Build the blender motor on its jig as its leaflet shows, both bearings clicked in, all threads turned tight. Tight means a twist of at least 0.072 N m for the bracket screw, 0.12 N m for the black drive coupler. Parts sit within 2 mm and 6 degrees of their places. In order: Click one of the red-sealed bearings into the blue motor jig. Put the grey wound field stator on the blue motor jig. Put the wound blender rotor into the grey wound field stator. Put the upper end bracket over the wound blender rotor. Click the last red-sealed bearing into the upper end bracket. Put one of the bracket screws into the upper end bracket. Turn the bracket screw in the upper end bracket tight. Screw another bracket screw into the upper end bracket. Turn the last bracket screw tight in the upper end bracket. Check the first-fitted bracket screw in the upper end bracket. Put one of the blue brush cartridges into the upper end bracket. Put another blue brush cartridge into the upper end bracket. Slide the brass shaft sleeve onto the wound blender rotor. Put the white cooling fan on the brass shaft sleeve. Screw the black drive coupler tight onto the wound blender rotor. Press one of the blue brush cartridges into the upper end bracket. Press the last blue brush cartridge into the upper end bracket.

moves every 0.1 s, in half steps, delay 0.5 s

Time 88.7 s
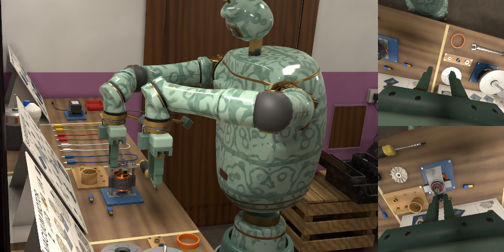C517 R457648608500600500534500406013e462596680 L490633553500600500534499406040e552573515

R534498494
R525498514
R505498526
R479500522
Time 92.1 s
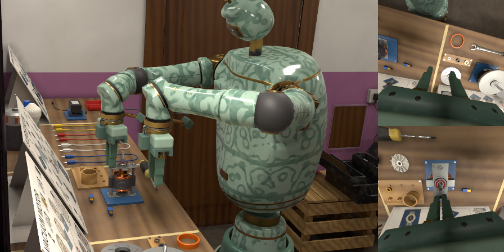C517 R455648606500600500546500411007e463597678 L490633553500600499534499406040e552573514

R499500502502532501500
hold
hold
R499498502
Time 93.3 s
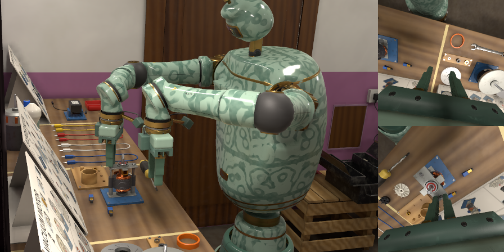C517 R455648607500600500491500400012e462593679 L490633553500600499534499406040e552573514

R495500513
R488498515499496502500
R480498512
R487500495
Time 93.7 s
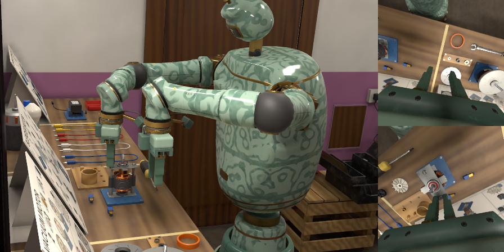C517 R455648607500600500522500403012e463595678 L490633553500600499534499406040e552573514

R499500480e510502469
R522500483e507500475
R536498495502500501500e502500494
R527498514
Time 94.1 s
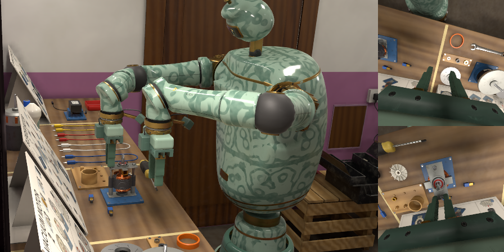C517 R454647607501600499535499406014e462597680 L491633552500600500534500406040e552573514

R505498526
R479498522
R465500508
R474500490
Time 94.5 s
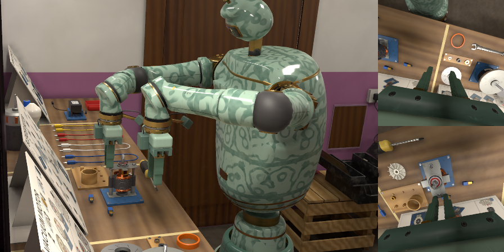C517 R456648606499600501534501406013e463597677 L490633554500600499534499406040e551573515

R498502478
R524498483
R536498495
R528498506
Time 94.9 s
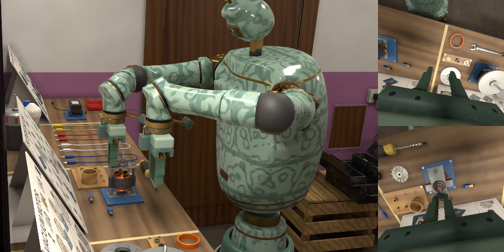C517 R455647607500600499535499406014e462597679 L491633552500600500534500406040e552573514

R511498511499494497500
R495498507499462497500
R487500499498426499500
R489500496500408500500e507532492
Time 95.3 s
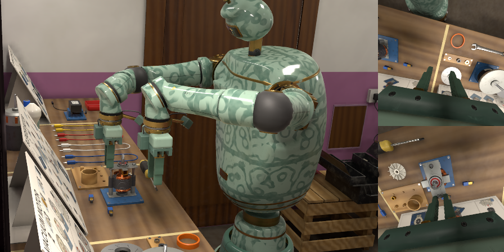C517 R456648606499600501534501406014e463596677 L490633554500600499534499406040e551573515

R497500497500412500500
R503498499500444500500
R502498501499478502488
hold
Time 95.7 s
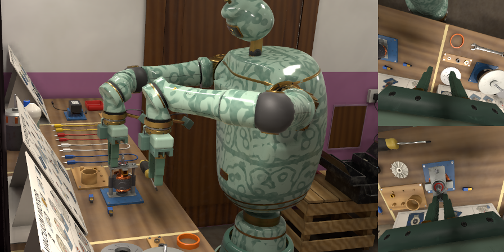C517 R456648606500600500558500419012e463599678 L490633553500600499534499406040e552573514

hold
hold
hold
hold
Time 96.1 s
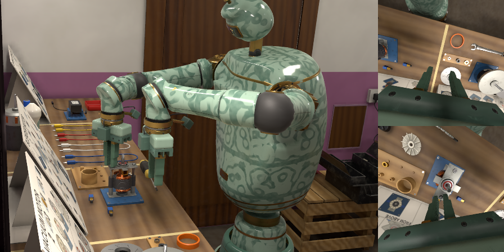C517 R456648606500600500587500450008e464602677 L490633553500600499534499406040e552573514

R499500502500520500500
R499500502500542500500
R499500502500552500500
R499500502500552500500
R499500502500552500500
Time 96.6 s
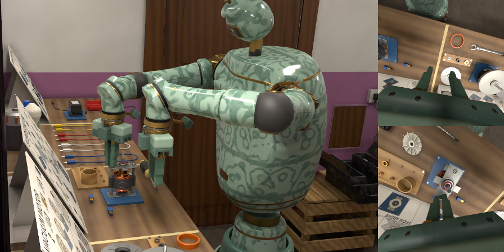C517 R456648606500600500586500450007e464602677 L490633553500600499534499406040e552573514

R499500502500552500500
R499500502500552500500e499492502
R499500504500552500500
R499500504500552500500
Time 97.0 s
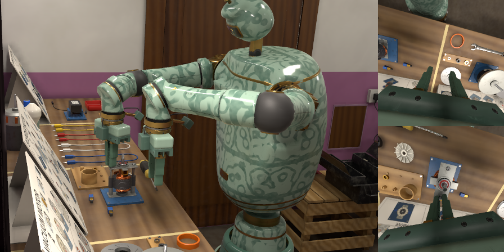C517 R455648606500600500565500424007e463599678 L490633553500600499534499406040e552573514

R499500504500552500500
R501500503500552500500
R501500503500548500500
R501500503500530500500
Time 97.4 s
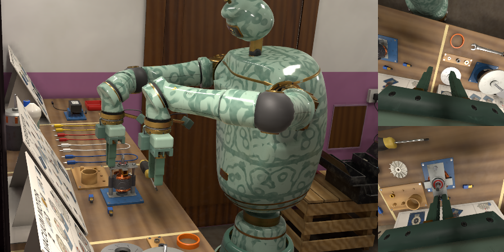C517 R455648606500600500528500404007e463597678 L490633553500600499534499406040e552573515

hold
hold
R499500502500500500510
R499500502502500501505
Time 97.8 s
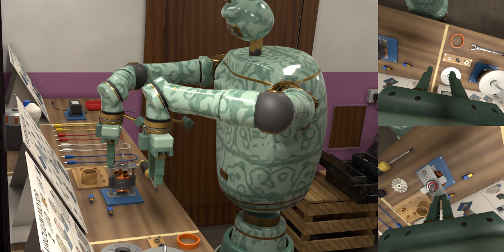C517 R455648607500600500496500400007e463594679 L490633553500600499534499406040e552573515

hold
hold
R502498501500492500500
R503498499500452500500
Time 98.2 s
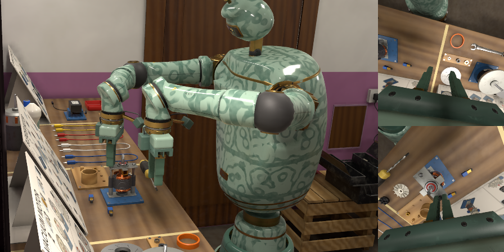C517 R455648607500600500491500400012e462593679 L490633553500600499534499406040e552573515

R500498500500416500500
R498500506500432500500e500526504
R495500513500472500500
R488500515
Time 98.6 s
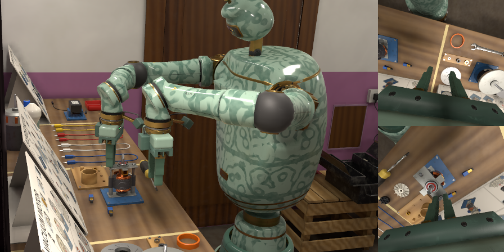C517 R455648607499600500493500400012e463593679 L490633553500600499534499406040e552573515

R480498512
R487498495
R499500480
R522500483
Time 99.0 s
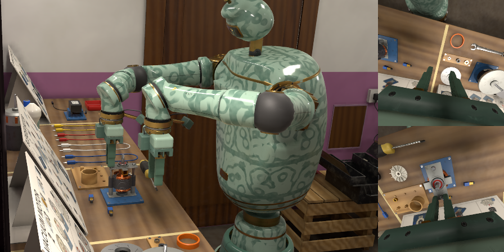C517 R455648607500600499535499406014e463597679 L490634553500600500534500406040e552573514

R536498495
R527498514
R505498526
R479498522
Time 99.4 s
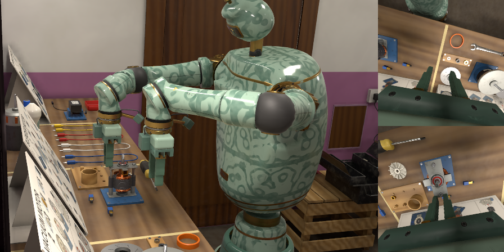C517 R453648606500600500534500406012e463597677 L490633553500600499534499406040e552573514

R465500508
R476502491
R502502473
R525502473
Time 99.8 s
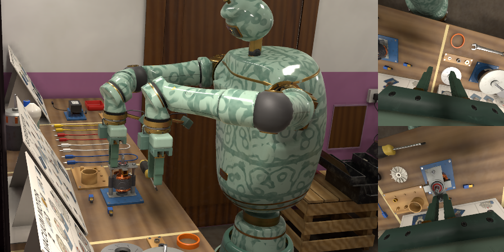C517 R457648608499600500534500406013e462597680 L490633553500600500534499406040e552573515

R536504490
R521504519
R501502537
R478502530e495512524
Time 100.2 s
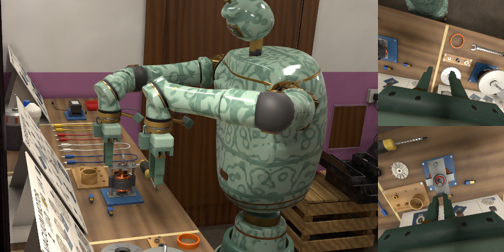C517 R453647606500600500534500406012e463596677 L490633554500600499534499406040e552573515

R467502507
R480502484
R502502467
R525504473
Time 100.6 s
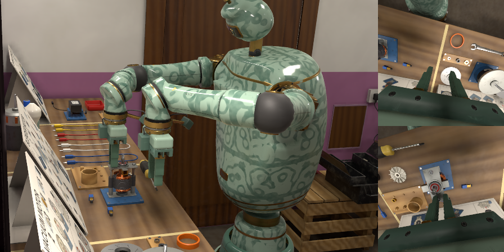C517 R457647608499600500534500406013e462596680 L490633553500600500534499406040e552573514

R536502490
R528498506
R511496511496494499500
R494498504498462499500
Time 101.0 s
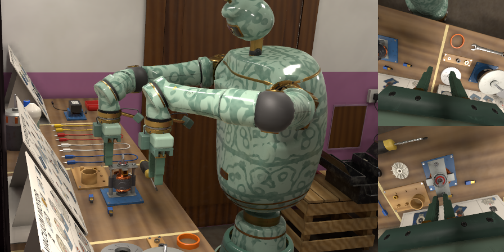C517 R454647605500600501534501406014e463597677 L490633553500600499534499406040e552573515

R485498499500426500500
R491498496500408500500
R499500497500410500500e507530494
R503500499500442500500
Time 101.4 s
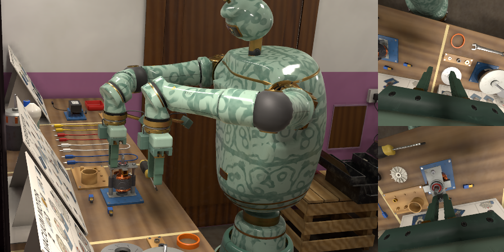C517 R457648607499600500536501407013e463597678 L490633553500600499534499406040e552573515

R502500501500478500488
hold
hold
hold
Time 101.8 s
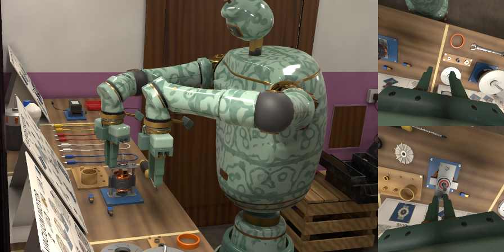C517 R455648606500600500581500442012e464602677 L490633553500600499534499406040e552573514

hold
hold
R499498502500520500500
R499498502500542500500
R499498502500552500500
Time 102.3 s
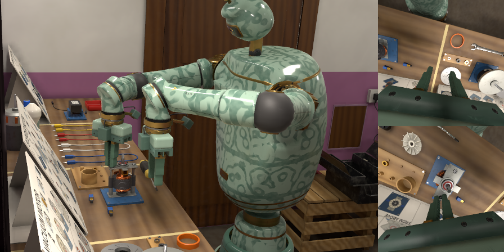C517 R456648606500600500586500450007e464603677 L490633553500600499534499406040e552573514

R499498502500552500500
R499498502500552500500
R499498504500552500500
R499498504500552500500
R499498504500552500500e497490501
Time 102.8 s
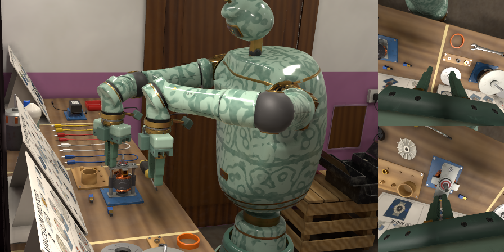C517 R455648606500600500572500431007e464601678 L490633553500600499534499406040e552573515

R501498503500552500500
R501498503500552500500
R501498503500550500500
R501498503500548500500
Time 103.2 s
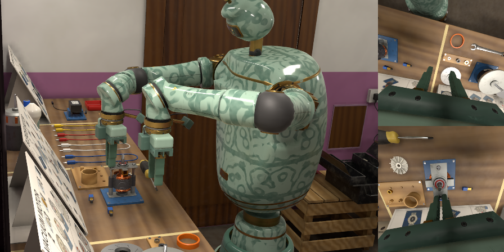C517 R455648606500600500541500409007e463597678 L490633553500600499534499406040e552573515

R501498503501530498500
R501498503501512498500
hold
hold
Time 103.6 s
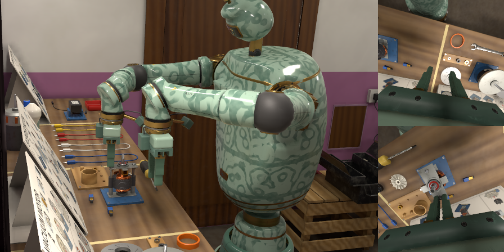C517 R455648607500600500505500400007e463595679 L490633553500600499534499406040e552573514

R501498503502500501510
R499498502502492501505
R500498500499450502500
R501500498499414502500
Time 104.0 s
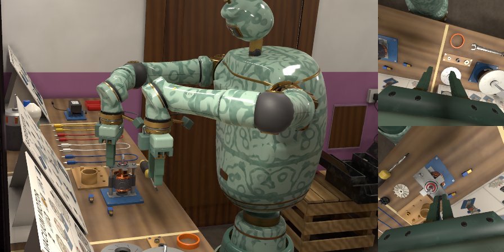C517 R455648607500600500491500400007e462593679 L490633553500600499534499406040e552573514

R500500506500432500500e500526504
R495498513500472500500
R488498515
R480500512
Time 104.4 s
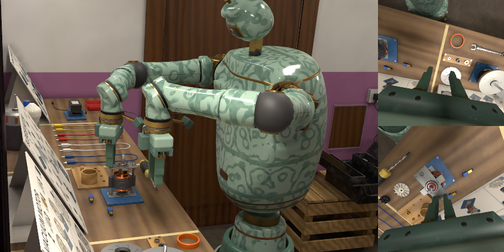C517 R455648607500600500514500401012e463594679 L490633553500600499534499406040e552573515

R487500495
R501502481
R524500483
R536498495
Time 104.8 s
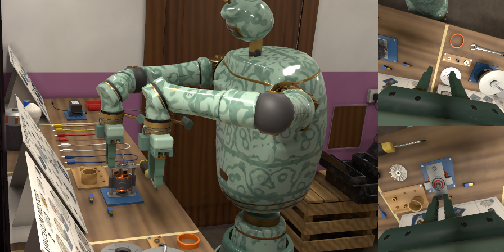C517 R455647607500600499535499406014e462598680 L490634552500600500534500406040e552573514

R525496514
R503498525
R479498522
R467500509
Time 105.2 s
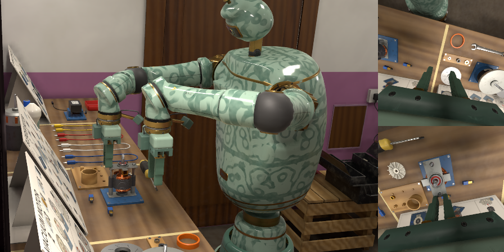C517 R454648605499600500534500406014e463597677 L490633553500600499534499406040e551573515

R476500491
R501502475
R525502473
R537502488
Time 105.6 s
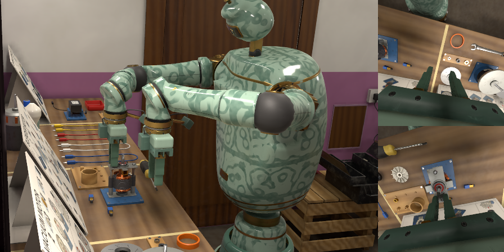C517 R456647608500600499535499406014e462597680 L490633552500600500534500406040e552573514

R525500514
R505498526
R480498520
R465498508e501508503
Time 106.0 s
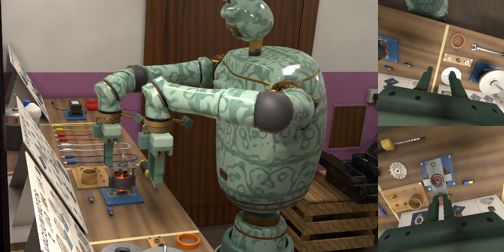C517 R455648605499600501534501406014e463596677 L490634553500600499534499406040e551573515

R478500491e506506479
R500500478
R524500481
R534498494
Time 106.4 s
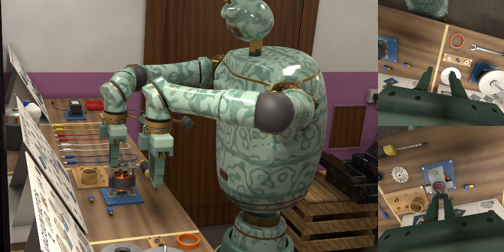C517 R456647607500600499535500406014e462597680 L491633552500600500534500406040e552573514

R525498514
R505498526
R479498522
R467498509
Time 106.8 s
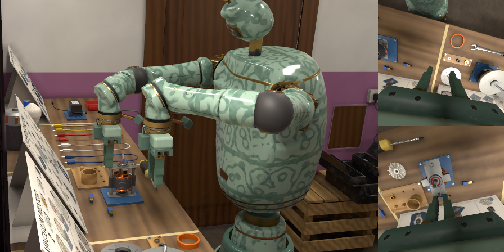C517 R454648605499600500534501406014e463597677 L490633553500600499534499406040e551573515

R474500490
R498500478
R524498483
R536498495
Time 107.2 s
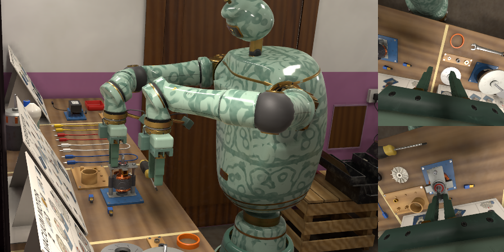C517 R456648608500600499535499406014e462597680 L491633552500600500534500406040e552573514

R528498506
R510498512499494497500
R493498506499462497500e500518506
R485500499500426500500e506530496
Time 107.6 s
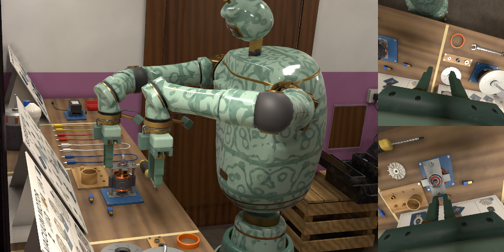C517 R454648605499600500534500406014e463597677 L490633553500600499534499406040e551573515

R489500496500408500500
R499500497500410500500
R503500499499442502500
R502498501499478502488
